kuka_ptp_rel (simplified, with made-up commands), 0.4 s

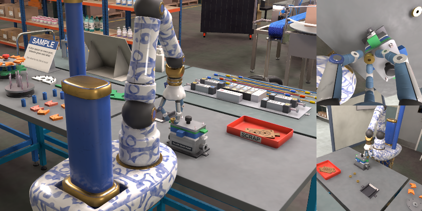R joints -20 9 -5 131 2 41 76, 373 85 132, 0 0 -100, 46 -89 0, 34, tips 0 -25 146, 22 12 146, -21 13 146. Torso joints 579. Base. Camera -877 -813 784, 73 58 -36, 62 -79 1

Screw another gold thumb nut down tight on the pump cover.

PTP_REL {A1 0.00, A2 -2.47, A3 -0.02, A4 -2.14, A5 -0.43, A6 4.54, A7 -0.17}
GRIP(34.0)
SET_middle({middle_x 0.5, middle_y -1.1, middle_z 0.0})
